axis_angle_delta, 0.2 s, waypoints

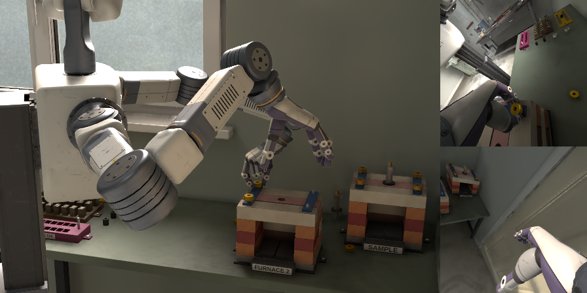R 421 -381 491, 0 0 -100, 100 0 0, 96, tips 15 -12 123, 21 106 124, 4 106 125, -13 107 122, -28 104 102. L 567 248 205, 0 -1 -100, 100 -3 0, 20, tips 17 -29 124, 25 -64 125, 6 -63 125, -10 -42 56, -22 -42 51. Base. Camera -41 -1502 896, 26 92 -30, 96 -27 0

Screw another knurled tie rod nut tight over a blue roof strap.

right position: -0.1 0.0 0.0; rotation: 0.32 -0.92 0.24 0.1; thumb: 0.0 0.0 0.0
left position: 0.0 0.1 0.1; rotation: 0.08 -0.02 -1.00 10.3; gripper: 0.5; thumb: 0.0 -1.8 -0.6; index: -0.2 0.9 -0.3; middle: 0.0 0.5 -0.2; ring: 0.0 0.0 0.0; little: 0.0 0.0 0.0
base: 0.0 0.0 0.0
